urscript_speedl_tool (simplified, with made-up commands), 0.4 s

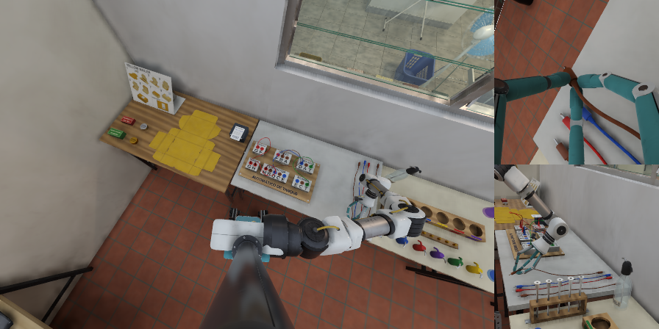R 650 1143 63, -28 73 -62, 31 68 67, 6, tips 0 -15 200, 6 4 200, -6 3 200. Base. Camera 1207, -1 93 36, 100 1 0

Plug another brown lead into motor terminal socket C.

speedl(in_tool([-0.001, -0.005, -0.005, 0.00, 0.00, 0.00]), a=5)
rq_move(255)
set_thumb([0.000, 0.000, 0.000])
set_index([0.000, 0.000, 0.000])
set_middle([0.000, 0.000, 0.000])
set_base([0.000, 0.000, 0.000])
